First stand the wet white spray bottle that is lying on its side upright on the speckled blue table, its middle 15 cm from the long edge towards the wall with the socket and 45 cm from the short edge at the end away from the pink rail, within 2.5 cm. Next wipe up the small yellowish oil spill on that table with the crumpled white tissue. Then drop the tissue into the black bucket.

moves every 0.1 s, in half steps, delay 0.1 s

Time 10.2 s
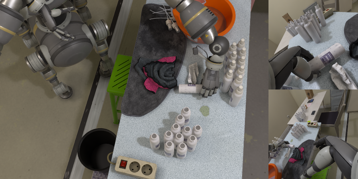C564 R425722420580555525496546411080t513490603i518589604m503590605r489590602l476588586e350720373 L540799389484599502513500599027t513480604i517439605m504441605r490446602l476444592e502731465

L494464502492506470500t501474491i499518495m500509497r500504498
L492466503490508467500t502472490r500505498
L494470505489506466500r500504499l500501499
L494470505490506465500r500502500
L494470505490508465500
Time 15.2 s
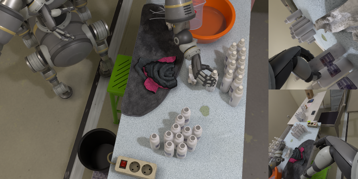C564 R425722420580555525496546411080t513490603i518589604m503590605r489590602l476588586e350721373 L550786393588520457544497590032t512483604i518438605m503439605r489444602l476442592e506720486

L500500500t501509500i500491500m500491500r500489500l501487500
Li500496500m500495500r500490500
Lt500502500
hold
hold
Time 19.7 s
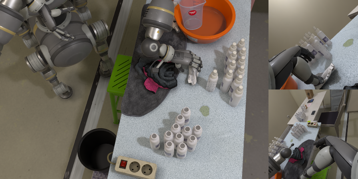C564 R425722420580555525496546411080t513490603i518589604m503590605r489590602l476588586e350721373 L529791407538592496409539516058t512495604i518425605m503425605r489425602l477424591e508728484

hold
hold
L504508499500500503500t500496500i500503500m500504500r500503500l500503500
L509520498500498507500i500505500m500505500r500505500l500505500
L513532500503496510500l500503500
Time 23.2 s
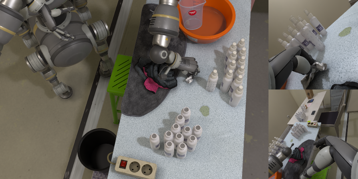C564 R425722420580555525496546411080t513490603i518589604m503590605r489590602l476588586e350721373 L532804407524597498403524509000t512468606i518458605m503459605r489461602l477460592e508733481

Lt502481493i498511495m501503497
Lt503471488i497515493m501507496
Lt503471488
Lm501508496
hold
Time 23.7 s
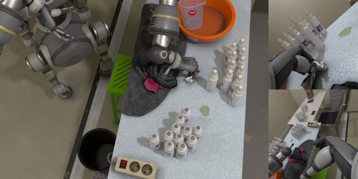C564 R425722420580555525496546411080t513490603i518589604m503590605r489590602l476588586e350721373 L532804407524597498403524509000t512465605i519458606m502460606r489461602l477460592e508733481

hold
L500502500
hold
hold
hold
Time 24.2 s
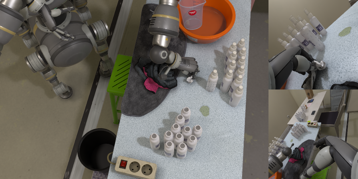C564 R425722420580555525496546411080t513490603i518589604m503590605r489590602l476588586e350721373 L532805407524597498403524509000t512463605i520458606m502460606r489461602l477460592e508733481

L500502500
hold
hold
hold
L500502500
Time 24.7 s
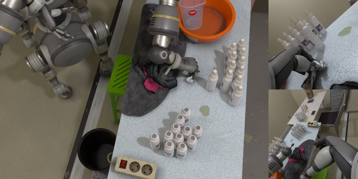C564 R425722420580555525496546411080t513490603i518589604m503590605r489590602l476588586e350721373 L532805407524597498403524509000t512463605i520458606m502460606r489461602l477460592e508733481

hold
hold
hold
L500502500
hold
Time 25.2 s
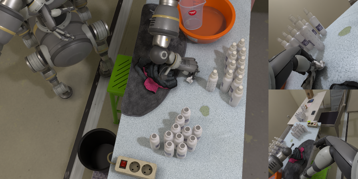C564 R425722420580555525496546411080t513490603i518589604m503590605r489590602l476588586e350721373 L532805407524597498403524509000t512463605i520458606m502460606r489461602l477460592e508733481

hold
hold
hold
L499494498500504500500
L496484495500508500500
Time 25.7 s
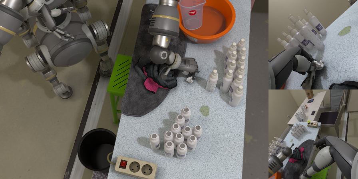C564 R425722420580555525496546411080t513490603i518589604m503590605r489590602l476588586e350721373 L532805407524597498403524509000t512463605i520458606m502460606r489461602l477460592e508734481

L494472489500514500500
L493464480500522500500
L492468470501528502500
L492476463501532502500
L491486456500536500500
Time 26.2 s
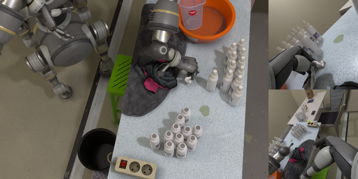C564 R425722420580555525496546411080t513490603i518589604m503590605r489590602l476588586e350721373 L531798402523597495406524525000t512463605i520458606m502460606r489461602l477460592e508730484

L492490450500538500500
L495492448500536500500
L498496448500534503500
L507502447500532503500
L516506442500530500500
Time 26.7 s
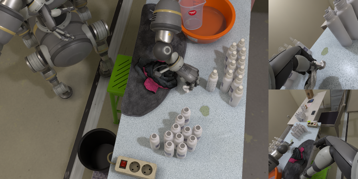C564 R425722420580555525496546411080t513490603i518589604m503590605r489590602l476588586e350721373 L529796389519597488420523555000t511463605i520458606m502459606r489461602l477460592e507729481

L525512441500528500500
L532516440500524500500
L535516443498520501500
L531516448500518500500
L524512462500514500500
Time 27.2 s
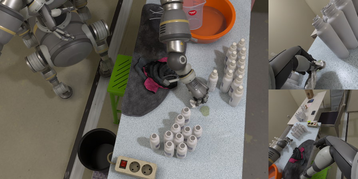C564 R425722420580555525496546411080t513490603i518589604m503590605r489590602l476588586e350721373 L536799373515598484435522573000t511462605i520458605m502459606r489462602l477460592e504732470

L515506476500510500500
L507502490
hold
hold
hold
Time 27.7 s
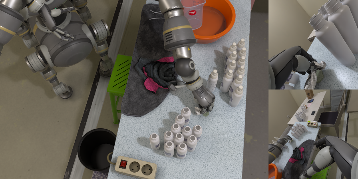C564 R425722420580555525496546411080t513490603i518589604m503590605r489590602l476588586e350721373 L539801367514598483441522578000t511462605i520458605m502459606r489462602l477460592e502735464

L500500500
L494506502
L484516505
L480524507
L488524504
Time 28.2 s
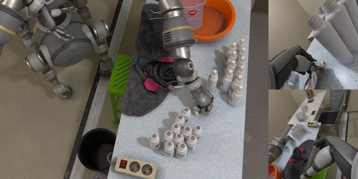C564 R425722420580555525496546411080t513490603i518589604m503590605r489590602l476588586e350721373 L538802367514598483441522578000t511462605i520458605m502459606r489462602l477460592e502735464

L502518503
L518508501
L529504498
L532502486e493522485
L525504473e489530476
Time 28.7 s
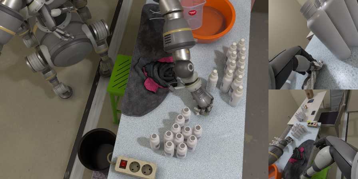C564 R425722420580555525496546411080t513490603i518589604m503590605r489590602l476588586e350721373 L540806368514598483441522578000t511462605i520458605m502459606r489462602l477460592e502737464

L513504467
L500504467
L486504473e489516479
L475504484e498512497
L469504499
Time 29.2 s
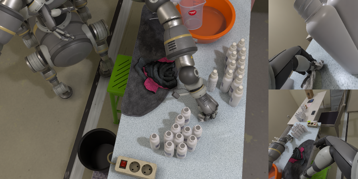C564 R425722420580555525496546411080t513490603i518589604m503590605r489590602l476588586e350721373 L542806360514598483441522578000t511462605i520458605m501459606r489462602l477460592e499743457

L467504513
L471504525
L484504532
L501504534
L514504527
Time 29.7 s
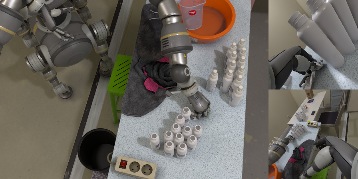C564 R425722420580555525496546411080t513490603i518589604m503590605r489590602l476588586e350721373 L535806364514597483441522578000t511461605i520458605m501459606r489462602l477460592e502741463

L525502516
L531502501
L533502487
L523504475
L512504466
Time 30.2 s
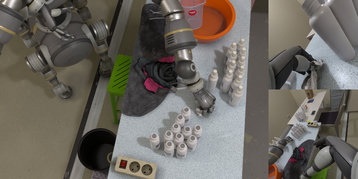C564 R425722420580555525496546411080t513490603i518589604m503590605r489590602l476588586e350721373 L541806366514598483441522578000t511461605i520458605m501459606r489462602l477460592e503741464

L500504467
L485504474
L473504485
L468504497
L467504513
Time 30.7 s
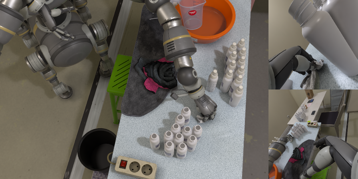C564 R425722420580555525496546411080t513490603i518589604m503590605r489590602l476588586e350721373 L540806360514598483441522578000t511461605i520458605m501459606r489462602l477460592e499743457

L472504526
L486502534
L501502534
L514502527
L525502516
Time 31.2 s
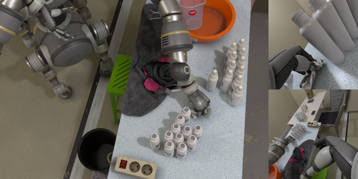C564 R425722420580555525496546411080t513490603i518589604m503590605r489590602l476588586e350721373 L535806365514597483441522578000t511461605i520458605m501459606r489462602l477460592e503739464

L530502500
L531502484
L524502472
L512504466
L497504467
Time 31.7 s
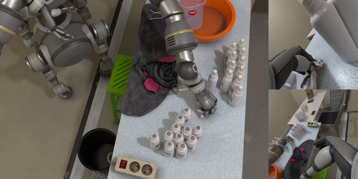C564 R425722420580555525496546411080t513490603i518589604m503590605r489590602l476588586e350720373 L542806366514598483441522578000t511461605i520458605m501459606r489462602l477460592e501741461

L485504474
L475504484e498510494
L467504500e509506515
L468502514
L475502527
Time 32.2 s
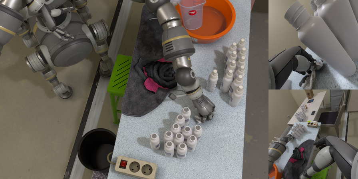C564 R425722420580555525496546411080t513490603i518589604m503590605r489590602l476588586e350721373 L539806360514598483441522578000t511461605i520458606m501459606r489462602l477460592e500743458

L487502533
L501502534
L514502527
L525502513
L525502503
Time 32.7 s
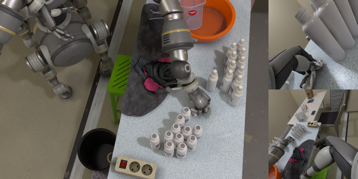C564 R425722420580555525496546411080t513490603i518589604m503590605r489590602l476588586e350721373 L536806367514597483441522578000t511461605i520458605m501459606r489462602l477460592e504741466

L514502499
hold
hold
hold
L511502489
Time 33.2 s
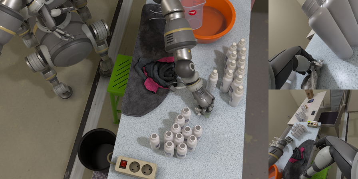C564 R425722420580555525496546411080t513490603i518589604m503590605r489590602l476588586e350721373 L540806368514598483441522578000t511461605i520458605m501459606r489462602l477460592e504741466

L522502476
L517502467
L504504466
L491504472
L477504480
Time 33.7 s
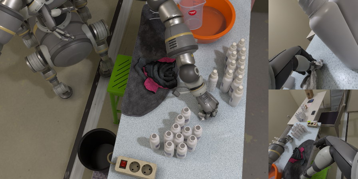C564 R425722420580555525496546411080t513490603i518589604m503590605r489590602l476588586e350720373 L543806362514598483441522578000t511461605i520458605m501459606r489462602l477460592e500743459

L468504494
L466502508
L473502524
L482502532
L497502535
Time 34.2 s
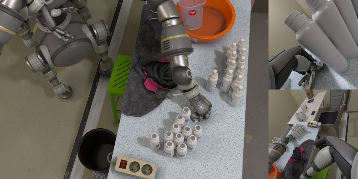C564 R425722420580555525496546411080t513490603i518589604m503590605r489590602l476588586e350721373 L536806362514598483441522578000t511461605i520458605m501459606r489462602l477460592e501741460

L510502530
L523502517
L531502504
L533502490
L527502476
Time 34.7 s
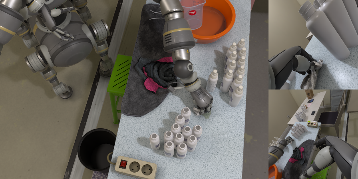C564 R425722420580555525496546411080t513490603i518589604m503590605r489590602l476588586e350721373 L539806368514598483441522578000t511461605i520458605m501459606r489462602l477460592e503740465

L516502468
L503502465
L488504471
L478504481
L469502496
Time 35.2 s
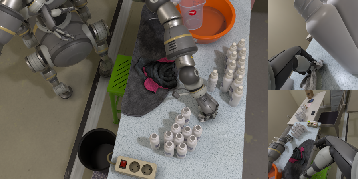C564 R425722420580555525496546411080t513490603i518589604m503590605r489590602l476588586e350721373 L543806361514598483441522578000t511461605i520458605m501459606r489462602l477460592e499743457

L466502508
L473502524
L483502533
L498502534
L510502530
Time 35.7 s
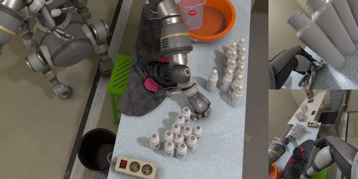C564 R425722420580555525496546411080t513490603i518589604m503590605r489590602l476588586e350721373 L535806364514597483441522578000t511461605i520458605m501459606r489462602l477460592e502739462

L523502517
L532502506
L531502488
L526502475
L516504468
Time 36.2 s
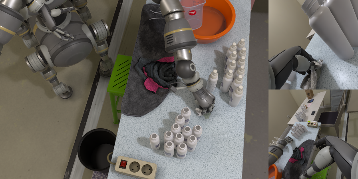C564 R425722420580555525496546411080t513490603i518589604m503590605r489590602l476588586e350721373 L541806367514598483441522578000t511461605i520458605m501459606r489462602l477460592e502739464

L502504466
L488504471
L477504480e495510491
L469504496e507508512
L469502509
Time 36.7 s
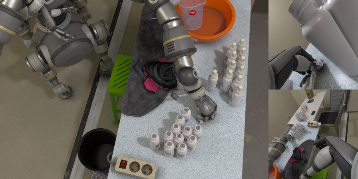C564 R425722420580555525496546411080t513490603i518589604m503590605r489590602l476588586e350721373 L541806359514598483441522578000t511461605i520458605m501459606r489462602l477460592e499743456

L479494509
L494486505
L510478503
L522474503
L534474504
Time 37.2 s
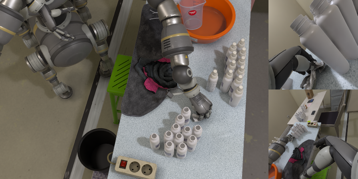C564 R425722420580555525496546411080t513490603i518589604m503590605r489590602l476588586e350721373 L537803361514598483441522578000t511461605i520458605m501459606r489462602l477460592e501741460

L540480507
L538486506
L529492505
L514496502
L504498499
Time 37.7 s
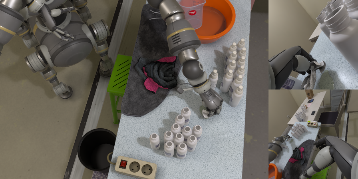C564 R425722420580555525496546411080t513490603i518589604m503590605r489590602l476588586e350721373 L546799362514598483441522578000t511461605i520458605m501459606r489462602l477460592e501741460

hold
L500500500
hold
L500502500
L494512499
